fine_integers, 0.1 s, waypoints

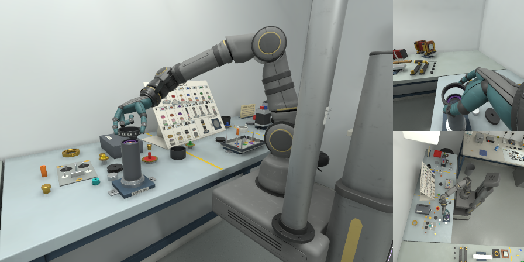R 295 379 163, -61 35 -71, 50 87 0, 35, tips 13 7 105, 13 72 106, 5 38 53. Base. Camera -226 589 314, 74 -62 -27, -64 -77 2
29451,37875,16343,-6113,-22905,-2560,3476,1307,737,10485,1251,7182,10577,524,3765,5257,0,0,0

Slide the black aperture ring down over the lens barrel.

29333,37813,15196,-6232,-22947,-2559,1949,1393,2007,10393,1416,5995,10530,525,3767,5248,-12,-5,0
